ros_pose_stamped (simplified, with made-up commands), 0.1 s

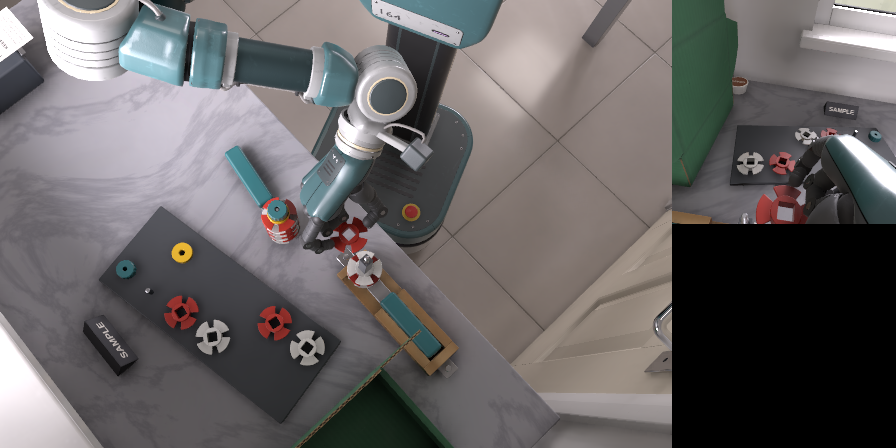R 422 52 149, 27 39 -88, 81 -59 -1, 30, tips 16 16 108, 16 76 108, 6 45 63, -10 42 56, -22 42 51. Camera 609 119 981, -23 -11 -97, -40 92 -1
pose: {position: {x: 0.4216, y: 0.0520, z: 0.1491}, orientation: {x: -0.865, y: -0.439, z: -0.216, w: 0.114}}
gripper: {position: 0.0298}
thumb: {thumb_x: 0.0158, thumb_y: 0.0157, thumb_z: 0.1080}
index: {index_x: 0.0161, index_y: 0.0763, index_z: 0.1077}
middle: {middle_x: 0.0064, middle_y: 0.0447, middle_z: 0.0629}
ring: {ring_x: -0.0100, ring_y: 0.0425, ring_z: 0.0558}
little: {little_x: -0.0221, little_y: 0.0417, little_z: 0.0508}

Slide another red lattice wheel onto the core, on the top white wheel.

pose: {position: {x: 0.4109, y: 0.0535, z: 0.1431}, orientation: {x: -0.874, y: -0.433, z: -0.194, w: 0.102}}
gripper: {position: 0.0142}
thumb: {thumb_x: 0.0157, thumb_y: 0.0214, thumb_z: 0.1068}
index: {index_x: 0.0171, index_y: 0.0693, index_z: 0.1058}
middle: {middle_x: 0.0065, middle_y: 0.0448, middle_z: 0.0628}
ring: {ring_x: -0.0101, ring_y: 0.0427, ring_z: 0.0556}
little: {little_x: -0.0216, little_y: 0.0414, little_z: 0.0512}
